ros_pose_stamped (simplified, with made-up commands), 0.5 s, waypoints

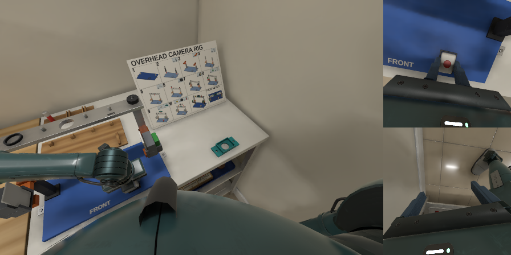R 137 -355 429, 0 -1 -100, -66 76 -1, 110. L 346 156 815, 25 10 -96, 36 -93 0, 33. Base. Head -9 49. Camera 107 -12 1326, 65 -10 -75, -15 -99 0
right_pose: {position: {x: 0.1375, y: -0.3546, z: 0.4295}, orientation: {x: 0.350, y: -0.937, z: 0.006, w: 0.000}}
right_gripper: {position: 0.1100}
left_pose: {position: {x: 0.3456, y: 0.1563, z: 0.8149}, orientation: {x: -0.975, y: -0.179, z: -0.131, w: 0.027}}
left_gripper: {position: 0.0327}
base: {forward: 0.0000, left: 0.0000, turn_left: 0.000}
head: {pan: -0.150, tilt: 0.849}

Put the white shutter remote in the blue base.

right_pose: {position: {x: 0.1376, y: -0.3549, z: 0.4296}, orientation: {x: 0.349, y: -0.937, z: 0.006, w: 0.000}}
left_pose: {position: {x: 0.3456, y: 0.1563, z: 0.8114}, orientation: {x: -0.975, y: -0.180, z: -0.131, w: 0.027}}
left_gripper: {position: 0.0477}
base: {forward: 0.0000, left: 0.0001, turn_left: 0.000}
head: {pan: -0.149, tilt: 0.849}
